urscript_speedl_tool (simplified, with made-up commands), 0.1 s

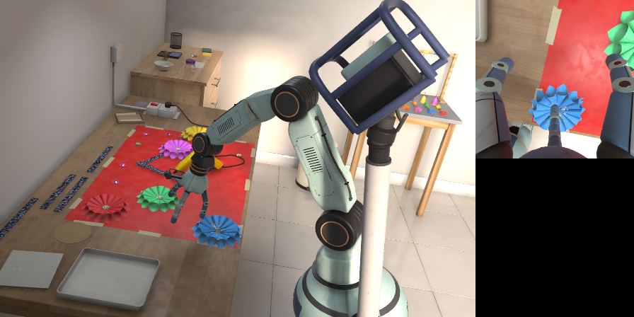R -66 876 1306, -21 98 -3, 35 11 93, 136, tips 0 -77 147, 78 45 143, -53 31 153. Base. Camera 1722, 6 45 89, 99 -13 0

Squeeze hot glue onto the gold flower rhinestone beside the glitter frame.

speedl(in_tool([0.016, 0.014, -0.009, -0.05, 0.05, -0.10]), a=5)
rq_move(19)
set_thumb([0.000, 0.000, 0.000])
set_index([0.000, 0.000, 0.000])
set_middle([0.015, -0.012, 0.005])
set_base([0.000, 0.000, 0.00])
